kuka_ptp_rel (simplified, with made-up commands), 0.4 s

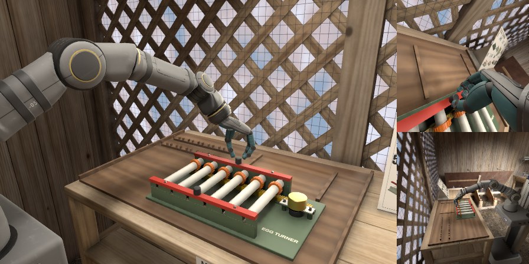R joints 11 55 2 59 140 -48 -109, 646 -180 961, -1 0 -100, 51 -86 0, 19, tips 12 21 105, 18 53 106, 3 52 105. Torso joints 597. Base. Camera -17 -562 1300, 74 58 -34, 61 -79 -4

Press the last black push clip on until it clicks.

PTP_REL {A1 1.81, A2 2.64, A3 1.19, A4 -4.51, A5 0.72, A6 -0.89, A7 -2.64}
GRIP(21.3)
SET_thumb({thumb_x -0.1, thumb_y 2.7, thumb_z 0.0})
SET_index({index_x 0.0, index_y 2.4, index_z 0.0})
SET_middle({middle_x 0.0, middle_y 1.7, middle_z 0.0})
